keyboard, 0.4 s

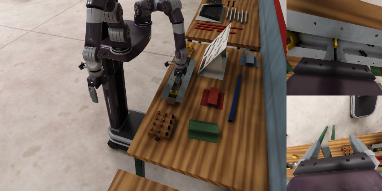R -228 687 761, 0 100 -1, 36 1 93, 94. L 220 903 1112, 0 100 1, 35 -1 93, 9. Base. Camera 1855, -2 68 73, 100 2 0

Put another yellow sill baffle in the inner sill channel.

L> f7 x9
